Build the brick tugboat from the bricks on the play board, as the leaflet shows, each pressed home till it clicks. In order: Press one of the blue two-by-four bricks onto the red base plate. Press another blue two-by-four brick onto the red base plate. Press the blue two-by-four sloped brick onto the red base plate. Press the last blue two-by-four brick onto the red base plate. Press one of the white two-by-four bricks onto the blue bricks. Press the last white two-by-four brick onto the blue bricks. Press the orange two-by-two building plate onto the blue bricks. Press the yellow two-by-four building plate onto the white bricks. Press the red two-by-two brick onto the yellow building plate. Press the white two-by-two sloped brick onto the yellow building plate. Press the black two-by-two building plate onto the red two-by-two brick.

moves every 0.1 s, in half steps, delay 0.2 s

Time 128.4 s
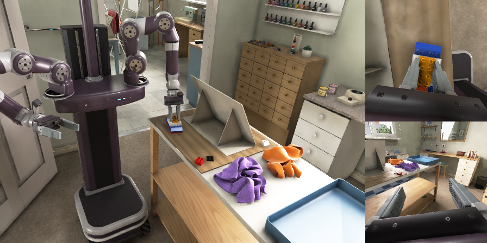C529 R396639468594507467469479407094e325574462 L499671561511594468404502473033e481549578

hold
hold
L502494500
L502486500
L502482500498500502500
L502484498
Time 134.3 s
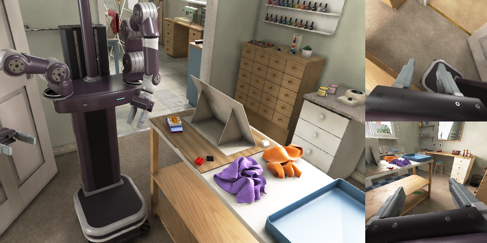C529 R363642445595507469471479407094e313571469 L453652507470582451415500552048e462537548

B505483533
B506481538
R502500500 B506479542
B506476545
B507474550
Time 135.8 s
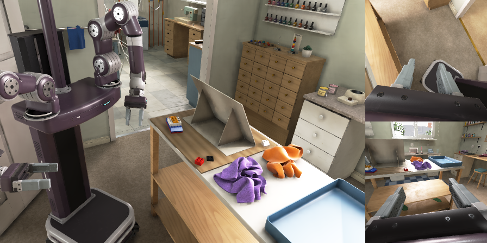C529 R408642408597507523524479405094e353571403 L453652508500582442400500500048e440537548

B514457585
B515456586
B515455587
B515455588
B516455590
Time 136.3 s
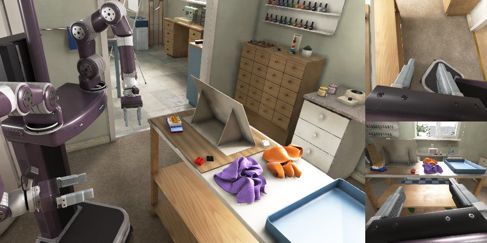C529 R440642399586507551551479417094e389571378 L453652508517582445404500471048e429537542

B516455591
B516454591
B515453591
B516454591
B516454591
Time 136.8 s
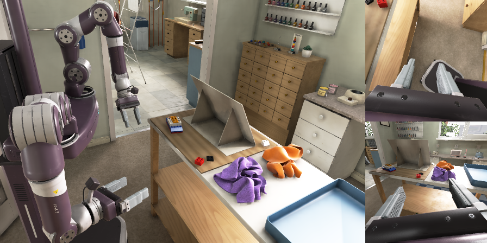C529 R476642401565507576575479438094e434571365 L453652508534582453419500442048e419537533

B515455589
B515455589
B515455588
B515456587
B514457584
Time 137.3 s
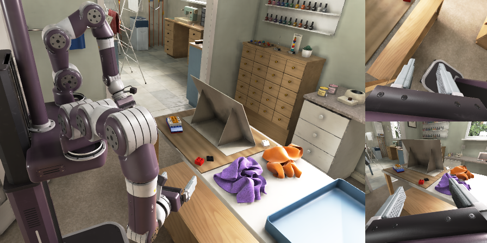C529 R509642415537507593591479465094e482571367 L453652508547582467442500419048e413537521

B514458583
B513459580
B513460579
B513461576
B513463573
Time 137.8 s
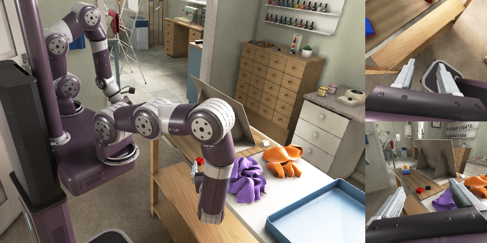C529 R535642436507507600598479494094e523571382 L453652509555582482469500405048e411537509

B512464571
B510466567
B510468563
B510469560
B509472556
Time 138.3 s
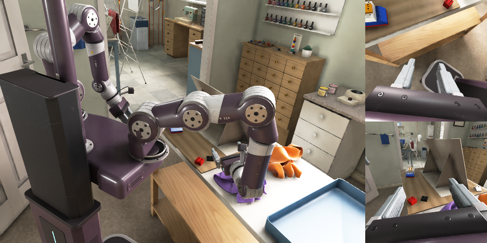C529 R551643460481507598596479520094e554571405 L453652509558582497495500400048e412537498

B508474552
B507475548
B506477544
B506480540
B505482535
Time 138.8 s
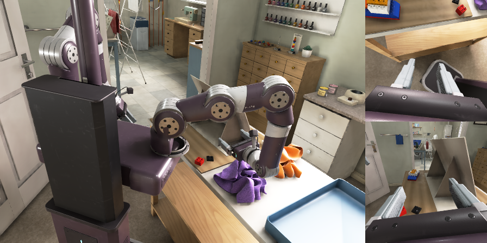C529 R558643481462507592590479539094e572571427 L453652509557582509515500401048e415537490

B504484530
B504487525
B503489521
B502491517
B502494512
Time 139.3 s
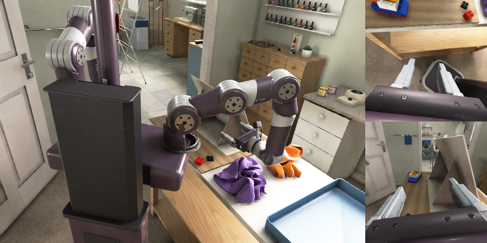C529 R561643494451507587584479549094e581571443 L453652509555582516527500404048e418537486

B501497507
hold
hold
hold
hold
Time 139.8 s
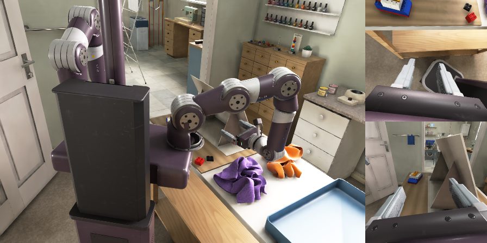C529 R561643499447507585582479553094e584571448 L453652509555582518531500405048e418537485

hold
hold
hold
L507500496500504498500
L519502492502510498500
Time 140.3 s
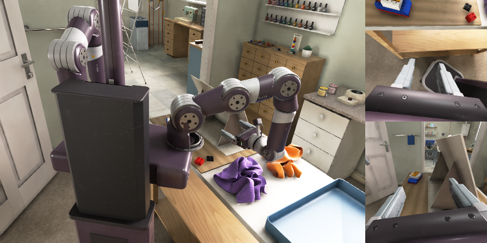C529 R561643498447507585582479553094e584571448 L453652509555582518531500405048e418537484

L540504488501516496500
L562506483501522494500
L581510478502528491500
L596512471502534489500
L604512467500536488500
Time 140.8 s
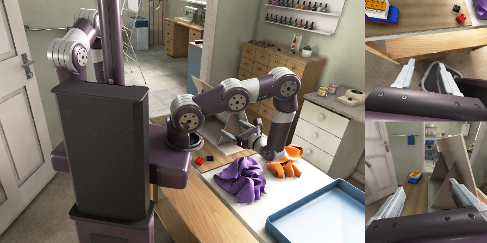C529 R561643498447507585582479553094e583571448 L463653506559580511518500402048e423539486

L605512467499536486500
L606512469499536486500
L604510469498536488500
L604510467498538488500
L604512467497538486500
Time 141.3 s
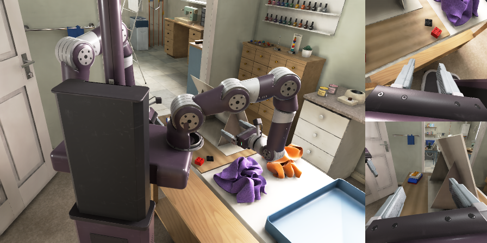C529 R561643498448507585582479553094e583571448 L491657498567574490486500401048e440547490

L604516467497536486500
L600520468496532489500
L586524471496528491500
L568524474496524491500
L547522482496518493500
